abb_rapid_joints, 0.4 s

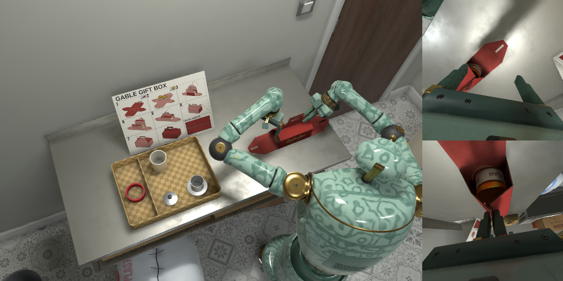R joints 96 -5 -69 57 139 -96 -32, 515 163 111, -34 63 -70, -87 -50 -2, 10. L joints 122 74 -85 120 156 -135 73, 416 344 156, 1 0 -100, 44 90 0, 104. Torso joints 207. Base. Camera -518 517 1561, 51 4 -86, 11 -99 2
T_ROB_R: MoveAbsJ [95.6,-4.6,-68.6,56.8,138.9,-95.8,-32.5], vmax, fine, tool0;
T_ROB_R: g_MoveTo 9.5;
T_ROB_L: MoveAbsJ [122.1,73.7,-84.8,119.8,156.3,-135.0,72.9], vmax, fine, tool0;
T_ROB_L: g_MoveTo 104.2;
Set_torso [207.0];
Set_base [0.0,0.0,0.0];

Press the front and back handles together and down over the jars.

T_ROB_R: MoveAbsJ [95.6,-4.9,-68.2,56.3,138.9,-96.2,-32.3], vmax, fine, tool0;
T_ROB_R: g_MoveTo 4.9;
T_ROB_L: MoveAbsJ [124.7,71.1,-85.9,117.8,158.0,-135.8,79.5], vmax, fine, tool0;
Set_torso [205.9];
Set_base [0.5,0.4,0.0];
